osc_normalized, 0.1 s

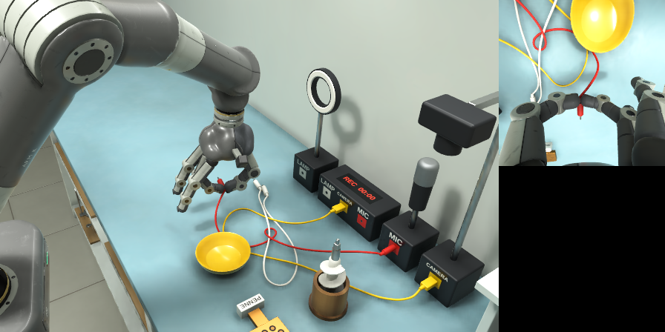R 530 180 77, -9 2 -100, -99 4 10, 0, tips 0 -15 157, 30 95 176, 0 8 160, -30 95 176. Base. Camera 317 -576 689, 28 77 -57, 94 -34 0

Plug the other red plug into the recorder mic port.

[0.077, -0.088, 0.017, 0.003, 0.006, -0.173, 1.00, 0.000, 0.000, 0.000, 0.000, 0.000, 0.000, 0.000, -0.006, -0.003, 0.000, 0.000, 0.000, 0.000, 0.000, 0.000]
